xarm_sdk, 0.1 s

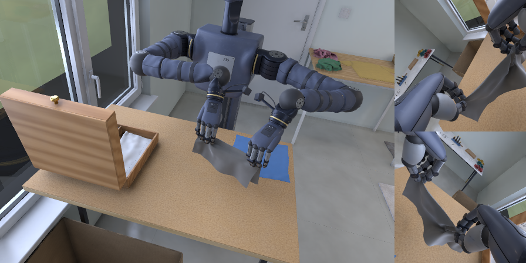R 499 119 1003, 1 0 -100, 99 17 1, 0, tips 16 42 122, 20 57 125, 4 56 125, -12 52 122, -28 54 109. L 536 285 1005, 1 2 -100, -92 40 0, 0, tips 16 -42 122, 20 -56 125, 4 -56 124, -12 -53 122, -28 -55 109. Base. Camera 1233 323 1569, -77 -27 -58, -39 91 9
right.set_servo_cartesian([498.7, 119.4, 1002.9, 179.7, -0.1, 99.8])
right.set_gripper_position(0)
right.move_thumb(16.1, 41.8, 122.4)
right.move_index(20.4, 56.6, 125.2)
right.move_middle(4.4, 56.4, 125.0)
right.move_ring(-12.2, 51.6, 122.0)
right.move_little(-28.0, 54.0, 109.4)
left.set_servo_cartesian([536.1, 285.0, 1005.4, -179.8, 1.4, -113.4])
left.set_gripper_position(0)
left.move_thumb(15.7, -42.4, 122.4)
left.move_index(20.4, -56.3, 125.2)
left.move_middle(4.0, -56.5, 124.0)
left.move_ring(-12.2, -52.7, 121.9)
left.move_little(-28.0, -54.8, 108.8)
base.move(0.0, 0.0, 0.0)

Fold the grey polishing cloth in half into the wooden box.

right.move_thumb(16.5, 49.5, 119.5)
right.move_index(20.1, 49.9, 122.9)
right.move_middle(4.6, 52.6, 123.2)
right.move_ring(-12.2, 51.5, 122.0)
right.move_little(-27.9, 53.9, 109.4)
left.set_servo_cartesian([536.2, 285.4, 1005.3, -179.8, 1.4, -113.3])
left.move_thumb(16.8, -50.5, 119.3)
left.move_index(20.0, -49.3, 122.9)
left.move_middle(4.2, -56.0, 124.2)
